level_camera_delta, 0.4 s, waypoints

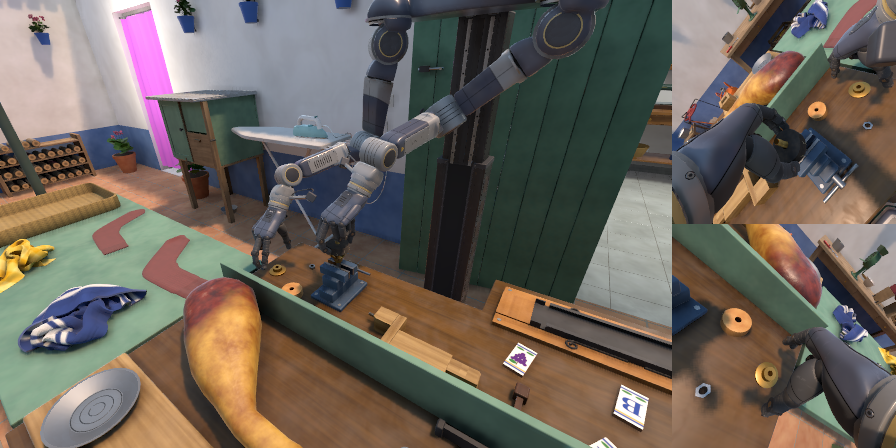R -200 497 763, 0 100 0, -54 0 -84, 96, tips 15 -12 123, 24 104 125, 6 107 125, -10 40 66, -21 39 59. L -13 402 661, 0 100 0, 83 0 55, 52, tips 15 -13 124, 24 -80 125, 6 -80 125, -9 -41 57, -21 -40 52. Base. Camera 555, -2 46 89, 100 4 0

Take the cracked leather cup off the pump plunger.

R504500492500493500483t500511502i500489501m500487500r500501499l501500499 L500500500500501500486t501488499i499505499m500507499r499497499l500498498 B500500500
